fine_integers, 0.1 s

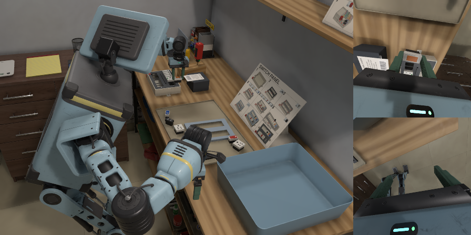R 401 -335 193, 0 0 -100, 0 -100 0, 110. L 468 524 148, 0 0 -100, -100 -9 0, 44. Base. Camera 210 -1068 1027, 13 80 -59, 99 -13 4
40085,-33455,19344,-31379,23,46,11000,46835,52367,14791,-23210,21151,19,4388,0,0,0

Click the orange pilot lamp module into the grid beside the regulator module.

40069,-33461,19306,-31384,22,57,11000,45694,58521,14731,-23600,20659,98,3419,-8,-15,-2
